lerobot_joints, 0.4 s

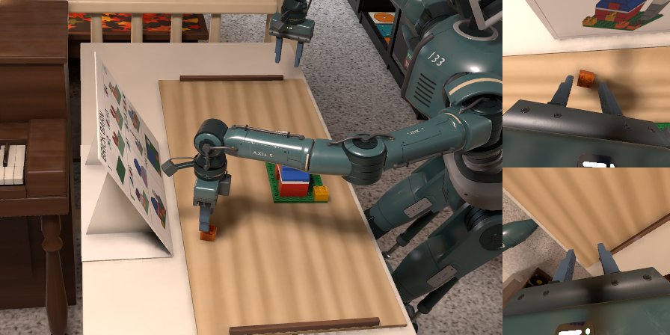R joints 107 62 -102 113 -81 89 -23, 416 -274 132, 0 0 -100, 96 -29 0, 42. L joints 87 33 -89 47 89 -88 7, 615 324 61, 0 0 -100, -13 -99 0, 48. Torso joints 340. Base. Camera 641 1672 1189, -7 -81 -59, -100 2 9
{"right_j1.pos": 107.1, "right_j2.pos": 61.6, "right_j3.pos": -102.2, "right_j4.pos": 112.7, "right_j5.pos": -81.5, "right_j6.pos": 89.3, "right_j7.pos": -22.7, "right_grip.pos": 39, "left_j1.pos": 86.9, "left_j2.pos": 32.8, "left_j3.pos": -88.6, "left_j4.pos": 47.3, "left_j5.pos": 88.6, "left_j6.pos": -88.2, "left_j7.pos": 6.9, "left_grip.pos": 43, "t1.pos": 339.7, "forward.pos": 0.0, "left.pos": 0.0, "turn_left.pos": 0.0}

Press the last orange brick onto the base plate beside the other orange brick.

{"right_j1.pos": 107.1, "right_j2.pos": 61.6, "right_j3.pos": -102.2, "right_j4.pos": 112.7, "right_j5.pos": -81.5, "right_j6.pos": 89.3, "right_j7.pos": -22.7, "right_grip.pos": 39, "left_j1.pos": 84.2, "left_j2.pos": 33.9, "left_j3.pos": -88.4, "left_j4.pos": 49.2, "left_j5.pos": 87.8, "left_j6.pos": -85.8, "left_j7.pos": 7.7, "left_grip.pos": 43, "t1.pos": 339.7, "forward.pos": 0.0, "left.pos": 0.3, "turn_left.pos": 0.0}
